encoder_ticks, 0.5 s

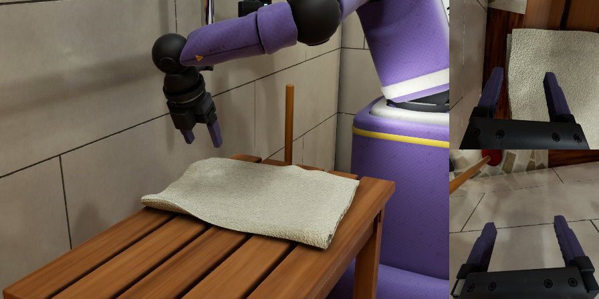R joints 109 3 -80 96 -92 100 -87, 371 72 644, 0 0 -100, 0 100 0, 68. L joints -13 75 24 81 105 -84 73, 304 402 519, 0 -43 -90, -100 -4 2, 48. Torso joints 18. Camera -207 1156 808, 50 -80 -32, -85 -52 -2
3287,2081,1139,3142,999,3188,1055,68,1895,2907,2320,2968,3240,1093,2880,48,18

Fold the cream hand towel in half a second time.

3287,2081,1139,3142,999,3188,1055,68,1881,2964,2282,3025,3159,1135,3000,48,18
